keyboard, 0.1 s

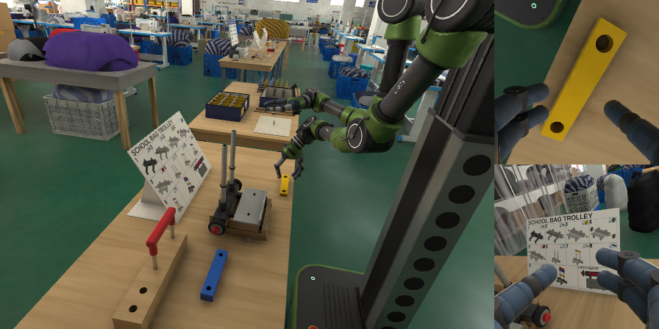R 117 361 1143, -96 15 -22, -20 14 97, 36, tips 0 -27 145, 12 26 147, -12 26 146. L 217 624 1048, -5 100 1, -98 -5 -21, 50, tips 0 34 145, 12 -33 146, -12 -33 147. Base. Camera 685, 3 49 87, 100 -7 0

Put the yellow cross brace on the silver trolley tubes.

L> a1 f9
